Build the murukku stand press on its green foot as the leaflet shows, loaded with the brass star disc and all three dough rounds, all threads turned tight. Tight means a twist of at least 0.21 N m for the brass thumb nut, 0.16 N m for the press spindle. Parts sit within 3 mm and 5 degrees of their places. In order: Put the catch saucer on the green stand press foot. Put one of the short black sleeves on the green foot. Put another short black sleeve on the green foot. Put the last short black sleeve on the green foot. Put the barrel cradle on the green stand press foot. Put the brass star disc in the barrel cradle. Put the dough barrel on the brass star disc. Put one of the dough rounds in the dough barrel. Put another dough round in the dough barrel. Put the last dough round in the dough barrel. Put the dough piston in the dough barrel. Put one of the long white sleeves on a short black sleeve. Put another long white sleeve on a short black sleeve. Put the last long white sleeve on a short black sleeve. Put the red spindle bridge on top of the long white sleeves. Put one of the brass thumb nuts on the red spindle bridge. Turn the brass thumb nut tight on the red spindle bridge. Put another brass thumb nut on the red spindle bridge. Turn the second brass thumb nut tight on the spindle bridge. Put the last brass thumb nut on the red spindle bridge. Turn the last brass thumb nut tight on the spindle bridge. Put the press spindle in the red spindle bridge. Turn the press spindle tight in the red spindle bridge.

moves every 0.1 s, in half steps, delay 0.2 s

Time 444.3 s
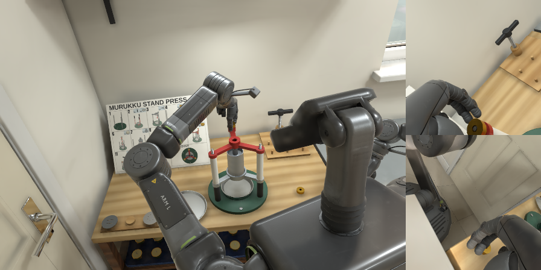C535 R603687408500600499415499448044t515517624i523576625m506576625r490540566l479539559e674622370 L506639456500600499498499400027t515475624i523433625m506432625r490460565l479461559e453610378

L499496497501408503500t500497500m501500500
L499496496499452502500t500501500i500501500m501500500
Lt501492498i500505499m500504498r500500499l500500499
L497498495500498500500t502484495i499509497m499509496r500500497l500500497
Lt502485496m499508497
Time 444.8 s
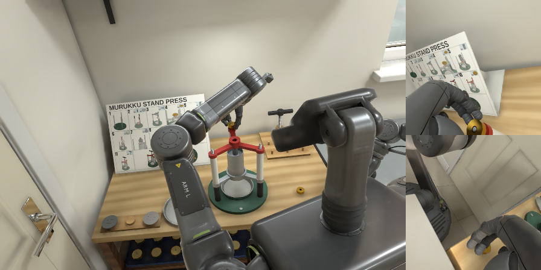C535 R603687408500600499415499448044t515517624i523576625m506576625r490540566l479539559e674622371 L507639457500600500565500424024t515473624i524435626m507433626r490460566l479461559e467605382

Lt501485496i499508498r500500497l501500497
L497496497498508499500t501482495i498510497m500509497r500500497
L497498497498546499500t501480494i498511497m500510497l501499498e462500486
L497498497500588500500t501484495i498509497m500509497r500500497l500500498
L497498495501612498500t501486496i499507498m500507498l500500498
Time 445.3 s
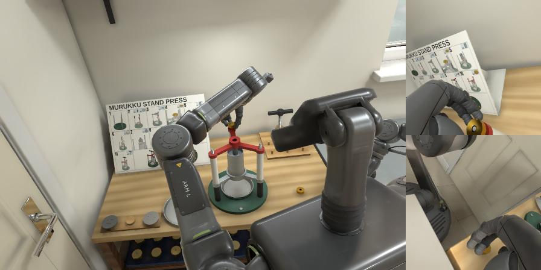C535 R603687408500600500415499448044t515517624i523576625m506576625r490540566l479539559e674622370 L507639457500600499555500417020t515471624i524437625m506435625r491460561l479460555e464605381

L497498497501616498500t500484495i499509497m500508497r499500497l500500498
L499498497501614498500t500481494i499511497m500509497r499499498l500499498
L499498497500608500500t500480493m500509496e478538495
L499498497501608498500l500499499
L499498497501606498500t500481494r500499499
